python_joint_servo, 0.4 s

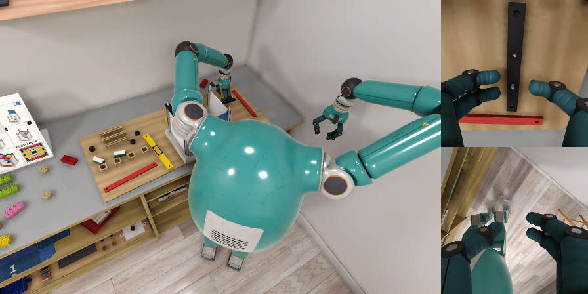R joints -20 141 36 129 128 -62 144, 299 -242 255, 0 1 -100, -6 -100 -1, 31, tips 0 -25 145, 12 23 147, -12 23 147. L joints 98 50 -117 70 -62 57 76, 554 273 57, 0 0 -100, 67 74 0, 33, tips 0 26 129, 12 -24 131, -12 -24 131. Torso joints 488. Base. Camera -489 8 1001, 59 13 -79, 32 -94 8
right.servo_j([-0.357, 2.453, 0.634, 2.245, 2.229, -1.078, 2.522])
right.gripper.move(0.031)
right.move_thumb(0.000, -0.025, 0.145)
right.move_index(0.012, 0.023, 0.147)
right.move_middle(-0.012, 0.023, 0.147)
left.servo_j([1.717, 0.869, -2.043, 1.214, -1.088, 1.000, 1.326])
left.gripper.move(0.033)
left.move_thumb(0.000, 0.026, 0.129)
left.move_index(0.012, -0.024, 0.131)
left.move_middle(-0.012, -0.024, 0.131)
torso.move(0.488)
base.move(0.000, 0.000, 0.000)

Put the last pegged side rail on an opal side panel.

right.servo_j([-0.358, 2.453, 0.634, 2.245, 2.230, -1.077, 2.521])
right.gripper.move(0.030)
right.move_thumb(0.000, -0.024, 0.145)
right.move_index(0.012, 0.023, 0.146)
right.move_middle(-0.012, 0.023, 0.146)
left.servo_j([1.705, 0.866, -2.041, 1.209, -1.089, 0.988, 1.322])
left.move_index(0.012, -0.025, 0.130)
left.move_middle(-0.012, -0.024, 0.130)
